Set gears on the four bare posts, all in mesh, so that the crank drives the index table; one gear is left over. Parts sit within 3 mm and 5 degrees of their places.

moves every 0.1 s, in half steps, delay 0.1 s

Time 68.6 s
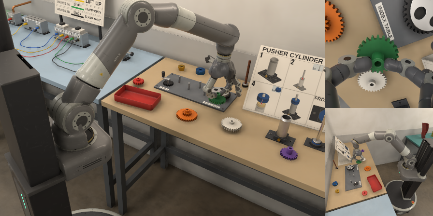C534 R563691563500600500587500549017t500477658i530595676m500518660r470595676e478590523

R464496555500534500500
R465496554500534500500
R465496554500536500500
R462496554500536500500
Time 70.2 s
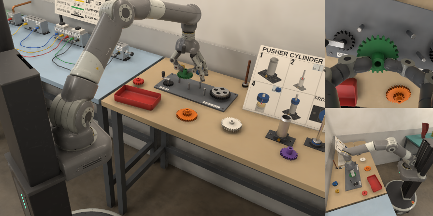C534 R531688611500600500592500462017t500477658i530595676m500518660r470595676e459598547

R500498500502502501500
hold
hold
R494504515500496497500
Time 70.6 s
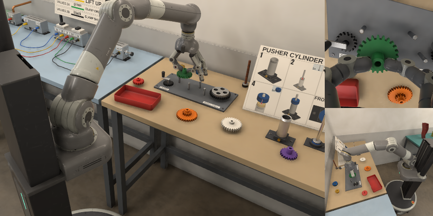C534 R531688612500600500592501461017t500477658i530595676m500518660r470595676e459598547

R486510534500494497500i500499500m500494496r500499500
R479516547498494496500
R481518548498492496500
R485520536
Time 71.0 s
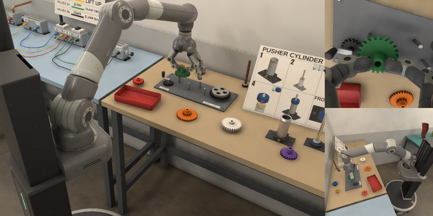C534 R528690618502600499593498464017t500477658i530594676m500517659r470594676e459601550

R492520519500498500500
R498520506
R500518500
R498520499
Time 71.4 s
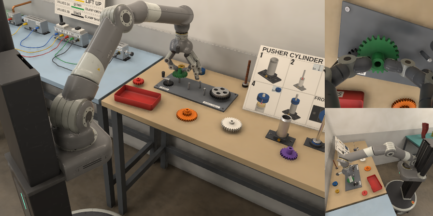C534 R526695623502600499594497467017t500477658i530594676m500517659r470594676e459605553

R500524500
R500526500
R501526498
R501520498
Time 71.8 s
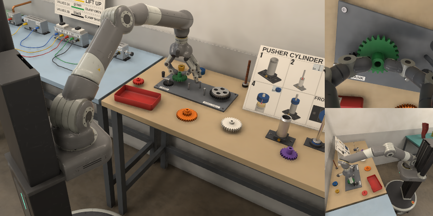C534 R526700623502600499594498467017t500477658i530594676m500517659r470594676e459607554

R500514500
R500512500
R500510500
R500508500
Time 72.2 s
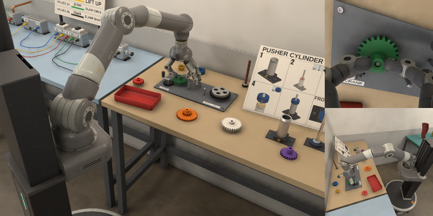C534 R526704623502600499594498467017t500477658i530594676m500518659r470594676e459608555

R500508500
hold
hold
hold
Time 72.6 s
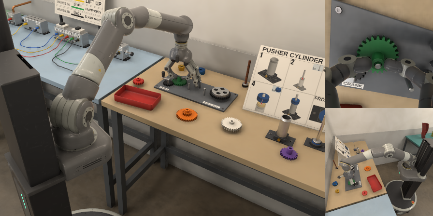C534 R526706623502600499594498467017t500477658i530594676m500518659r470594676e459608555

R500498500t500502500m500497499
R500496500t500500499m500499500
R500494500t500498500m500501500
R500490500t500497500m500503500
R500476500t500496500m500504499
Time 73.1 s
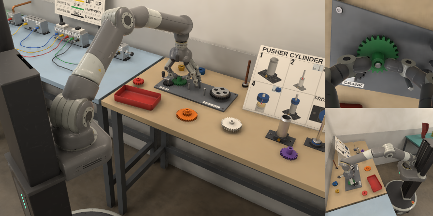C534 R526705623502600499594498467020t500476658i530594676m500519660r470594676e459608555

R498460499500498500500t500496500i500509496m500506500r500509496
R490446498502490501500i500516491r500516491
R477440498500480503500t500499500i500521488r500521488e483472486
R462452498500472503500i500519487r500519487
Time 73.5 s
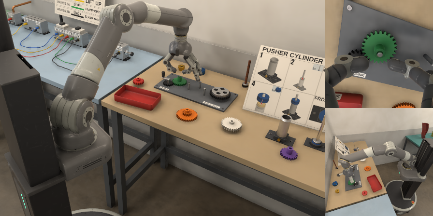C534 R524695623502600500596498472029t500472658i530605671m500525660r470605671e458604553

R450470499499466502500i500515490r500515490
R444484500499464502500i500509493r500509493
R442490499499466502500i500505496r500505496
R441496497500466500500
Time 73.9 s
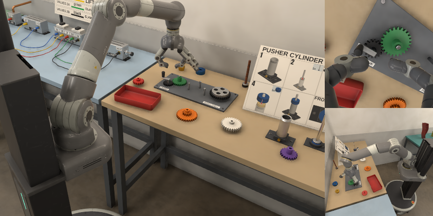C534 R513689623501600500600499498030t500472658i530623658m500525660r470623658e452597549

R441498497500464500500
R438502498499464502500i500501499r500501499
R441508497497466500500
R442512499500466500500
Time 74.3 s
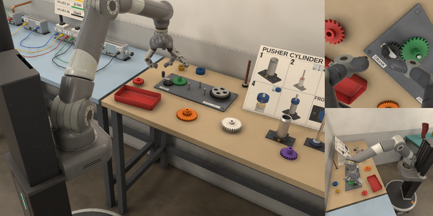C534 R499689622501600500597499525030t500472658i530624657m500525660r470624657e447591545

R442514499500464500500
R443518497499464502500
R445522498499466502500
R442524499500468500500
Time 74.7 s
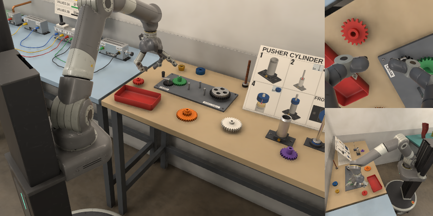C534 R487693622500600500586499551030t500472658i530625657m500525660r470625657e442587542

R441524497500472500500
R448522498500484500500
R461518500
R478510499
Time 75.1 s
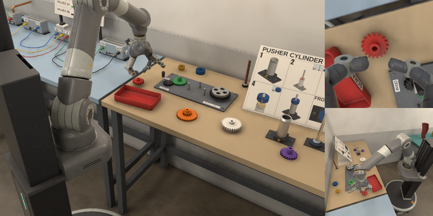C534 R475698622501600500576499565030t500472658i530625657m500525660r470625657e439585540

hold
hold
hold
hold
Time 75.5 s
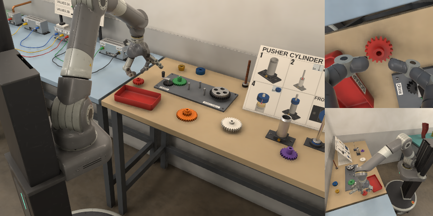C534 R473699622501600500576499565030t500472658i530625657m500525660r470625657e438585540

R502520501
R502540501
R502544501499500502500
R500536500
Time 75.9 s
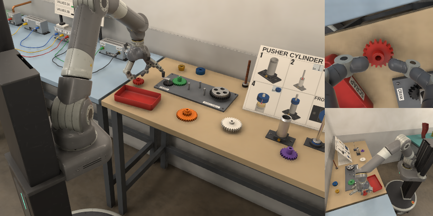C534 R473705622500600500576500565030t500472658i530625657m500525660r470625657e438587542

R501520498
hold
Rm500501501
hold
Rt500504501m500497501
Rt500505501m500496501
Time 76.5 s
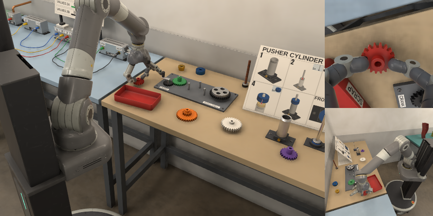C534 R473708622500600500576500565029t500472657i530625657m500525659r470625657e439588544

Rt500505500m500495500
Rt500504500m500495500
Rt500498500m500495500
Rm500499500
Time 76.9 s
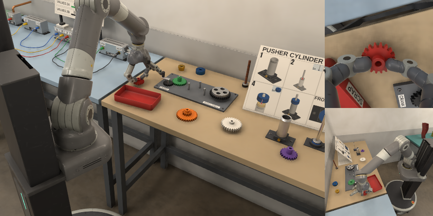C534 R473708622500600500576500565020t500477658i530625657m500520660r470625657e439588544

Rt500500499i500499501m500498499r500499501
R498502499t500503499i500493506m500497498r500493506
R498500499m500496498
R500496500t500504499i500492506m500495498r500492506
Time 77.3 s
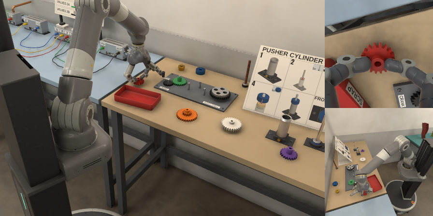C534 R473708622500600500576500565019t500476657i530621660m500518659r470621660e439588544

R500478500i500492506r500492506
R500458500i500492506m500495498r500492506
R500442500i500492505r500492505
R500440500i500492505m500494498r500492505
